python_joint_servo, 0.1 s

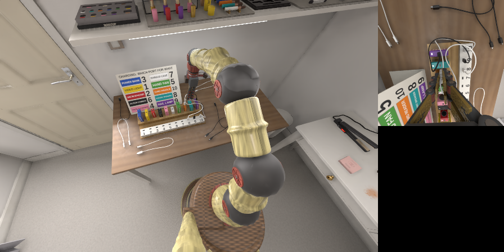R joints -14 20 33 64 6 64 -93, 674 192 169, -3 10 -99, -97 -25 1, 7. Torso joints 131. Base. Camera 46 194 826, 51 0 -86, 1 -100 0
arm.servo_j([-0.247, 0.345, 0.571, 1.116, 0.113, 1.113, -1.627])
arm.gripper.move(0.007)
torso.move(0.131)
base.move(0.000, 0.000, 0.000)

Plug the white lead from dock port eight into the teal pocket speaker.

arm.servo_j([-0.252, 0.352, 0.572, 1.112, 0.108, 1.110, -1.628])
arm.gripper.move(0.000)
